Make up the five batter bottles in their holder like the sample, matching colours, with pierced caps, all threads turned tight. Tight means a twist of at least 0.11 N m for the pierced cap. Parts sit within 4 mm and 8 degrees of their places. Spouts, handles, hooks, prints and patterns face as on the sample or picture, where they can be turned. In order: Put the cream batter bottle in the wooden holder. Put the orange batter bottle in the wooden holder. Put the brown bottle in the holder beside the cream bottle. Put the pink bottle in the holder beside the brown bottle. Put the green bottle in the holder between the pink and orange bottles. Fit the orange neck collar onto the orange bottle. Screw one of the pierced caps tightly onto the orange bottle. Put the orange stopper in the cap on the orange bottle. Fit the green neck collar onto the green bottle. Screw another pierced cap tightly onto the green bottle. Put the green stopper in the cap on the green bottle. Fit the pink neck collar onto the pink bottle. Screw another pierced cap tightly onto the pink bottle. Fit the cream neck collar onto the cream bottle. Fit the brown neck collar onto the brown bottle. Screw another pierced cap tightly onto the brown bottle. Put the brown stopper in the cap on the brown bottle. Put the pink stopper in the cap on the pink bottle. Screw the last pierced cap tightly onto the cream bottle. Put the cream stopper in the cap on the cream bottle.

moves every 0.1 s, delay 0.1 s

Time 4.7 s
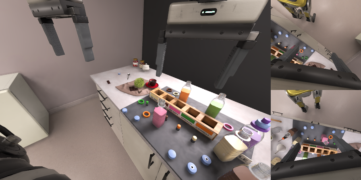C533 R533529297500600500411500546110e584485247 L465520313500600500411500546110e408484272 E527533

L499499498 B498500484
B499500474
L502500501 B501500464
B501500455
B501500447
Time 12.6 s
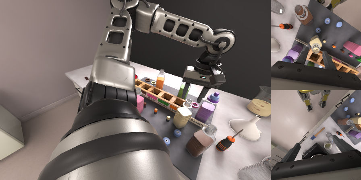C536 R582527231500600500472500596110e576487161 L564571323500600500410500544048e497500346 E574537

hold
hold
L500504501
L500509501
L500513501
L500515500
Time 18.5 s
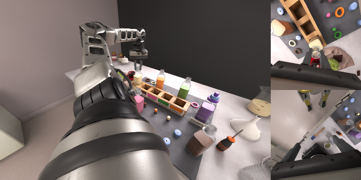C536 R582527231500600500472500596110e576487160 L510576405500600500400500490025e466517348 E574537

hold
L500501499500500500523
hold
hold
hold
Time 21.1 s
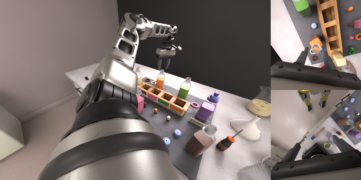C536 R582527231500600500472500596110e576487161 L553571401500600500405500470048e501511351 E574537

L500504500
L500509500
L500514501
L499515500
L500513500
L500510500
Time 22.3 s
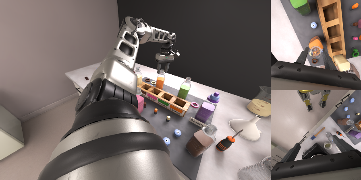C536 R582527231500600500472500596110e576487161 L553579401500600500405500470041e501514352 E574537

L500500500500499500460
hold
L500499500
L500492500500501500500
L501483498500502500500
L504470492501504500500
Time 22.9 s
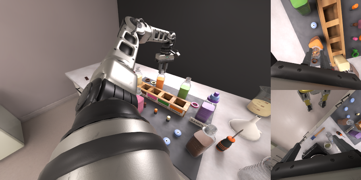C536 R582527231500600500472500596110e576487160 L553577401500600500405500470025e501513351 E574537

L506461483501505500500
L510463472500505500500
L513471464500506500500
L516480458500506500500
L517486455499506500500
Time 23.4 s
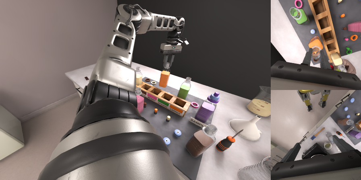C536 R582527231500600500472500596110e576487161 L558561388500600501402500479025e497503348 E574537

L518492453499506500500
L518496453500506500500
L518498453500506500500
L517500454499506500500
L515505459499505500500
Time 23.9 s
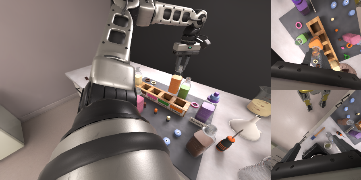C536 R582527231500600500472500596110e576487161 L567558362500600500400500491025e498497344 E574537

L512509466500504500500
L508509479500503500500
L503507491500502500500
L501504498
hold
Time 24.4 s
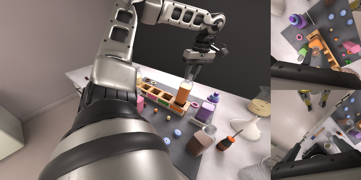C536 R582527231500600500472500596110e576487161 L572562350500600500400500496025e501496343 E574537

hold
hold
hold
L499504501500499500500
L499510501
L500515500500499500500
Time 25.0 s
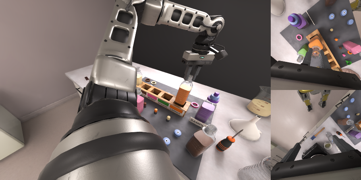C536 R582527231500600500472500596110e576487161 L572565350500600500400500495025e501497343 E574537

L500518499
L500519499
L500518500
L500514500
L499511500
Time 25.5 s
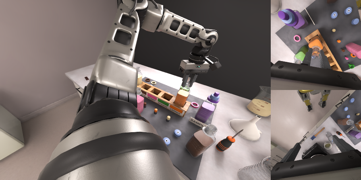C536 R582527231500600500472500596110e576487160 L572574350500600500400500495025e503499345 E574537

L499506500
hold
hold
hold
L500501500500500500523
hold
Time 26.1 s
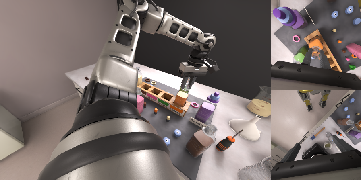C536 R582527231500600500472500596110e576487161 L572576350500600500400500495025e503500345 E574537

hold
L500500500
L500496499
L500489498
L500482490
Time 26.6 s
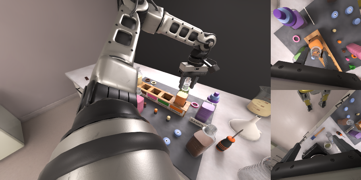C536 R582527231500600500472500596110e576487161 L572574350500600500400500495048e503499345 E574537

L499477477
L498478464
L497483455
L496490450
L497494449e504489490
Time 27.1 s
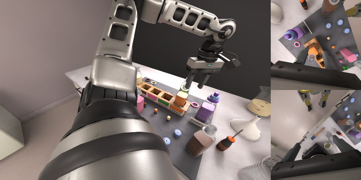C536 R582527231500600500472500596110e576487161 L570565330500600501400500495048e501491340 E574537

L497496448e507495495
L497498448e511499498
L497501449e515503500
L497505450e520504498
L497510455e522505497
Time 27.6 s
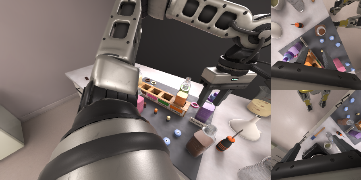C536 R582527231500600500472500596110e576487161 L568564303500600501400500495048e509490337 E574537

L498516465e523510500
L499517478e518512502
L500513490e511508502
L500508496
hold
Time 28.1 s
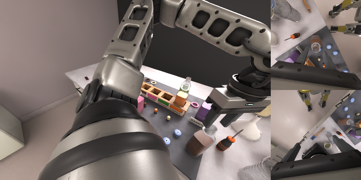C536 R582527231500600500472500596110e576487161 L568571292500600500400500495048e517494337 E574537

hold
hold
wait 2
L501504501
L501509502
L500514501
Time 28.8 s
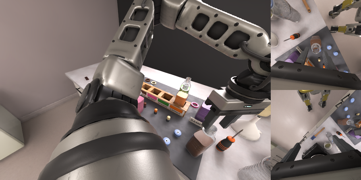C536 R582527231500600500472500596110e576487161 L568573292500600500400500495048e517495337 E574537

L500515500
L500513500
L500510500
L500505500
hold
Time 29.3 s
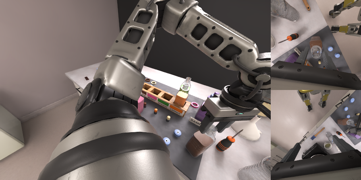C536 R582527231500600500472500596110e576487161 L568579292500600500400500495048e520496337 E574537

hold
L500500500500500500460
L500500500500500500460
L500500500500500500460
L500500500500500500490
L500497500500499500490
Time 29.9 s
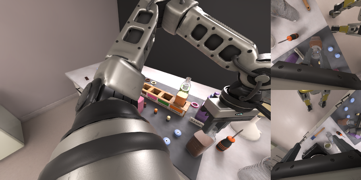C536 R582527231500600500472500596110e576487161 L568579292500600500400500495026e520496337 E574537

L499491501500497500490
L497483506500493500500
L494478513500488500500
L491478521500484500500
L489481527500483500500
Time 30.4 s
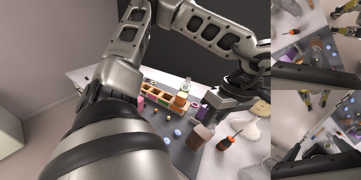C536 R582527231500600500472500596110e576487161 L566571297500600500402500478026e511495340 E574537

L487485530500483500500
L486489531500483500500
L486492531500482500500e470516514
L486493531501482500500
L486493532501483500500
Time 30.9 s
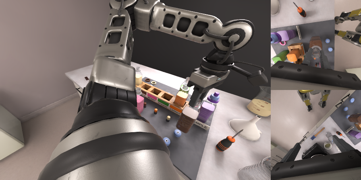C536 R582527231500600500472500596110e576487160 L558565314500600500415500448026e495501347 E574537

L486494532500483500500
L486494532500483500500
L486494533500483500500
L486494532500482500500
L486495532501482500500
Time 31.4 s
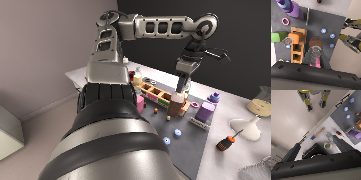C536 R582527231500600500472500596110e576487160 L551562332500600499436499423026e481513351 E574537

L487494532501483500500
L487494533500483500500
L486494533500482500500
L486494532500482500500
L488495527501486500500
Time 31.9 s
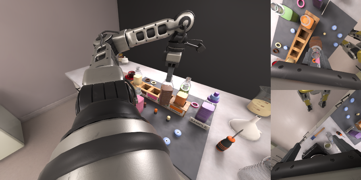C536 R582527231500600500472500596110e576487160 L543560349500600499464499407026e476530354 E574537

L492496517501491501500
L496497510500495501500
L500497506501497500500
L501497505501498500500e495486498
L497497507500496500500e489476495
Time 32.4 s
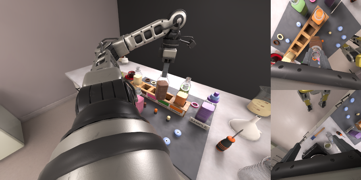C536 R582527231500600500472500596110e576487160 L541559355499600500474500403026e475531354 E574537

L493497509500494499500e486480494
L493498509500495499500e490487495
L495498508500496500500e493489496
L494497515500492501500e491483494
L489495524500486500500e490475491
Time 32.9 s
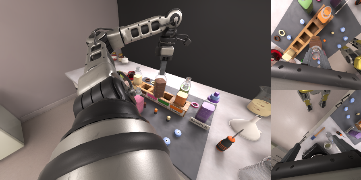C536 R582527231500600500472500596110e576487161 L538558361500600500485500401026e469522351 E574537

L486495531500483500500e490473489
L486494533501483500500e494481492
L486496532501483500500
L486497532501483500500
L485500532500482500500
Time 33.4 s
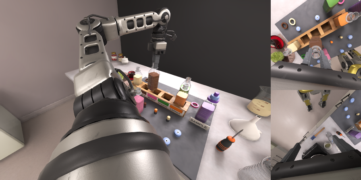C536 R582527231500600500472500596110e576487161 L531556378500600500517500401026e466514348 E574537

L486503532500482500500
L488508527500484501500
L491513521501486501500
L495513512501490500500
L498509505500494500500
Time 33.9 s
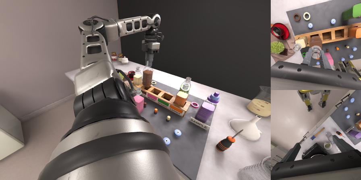C536 R582527231500600500472500596110e576487160 L525561391500600500544500410026e468515348 E574537

L499503501500497500500
L500500500
hold
hold
L500503499500498500500
L500508499500497500500
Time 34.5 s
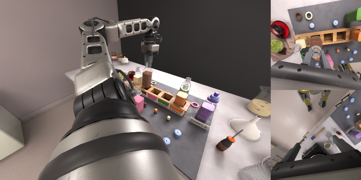C536 R582527231500600500472500596110e576487160 L525563391500600500546500411026e467516349 E574537

L500514499
L500518500
L499520500
L500519500
L500515499
